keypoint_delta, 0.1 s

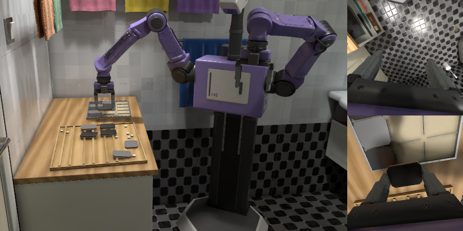R -330 527 1642, 1 100 -1, 98 0 19, 69. L 279 279 1148, 0 100 0, 92 0 -39, 94. Base. Camera 597, 1 33 95, 100 -3 0

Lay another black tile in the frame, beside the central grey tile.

R502509562507500504492500500 L500500500 B500500500
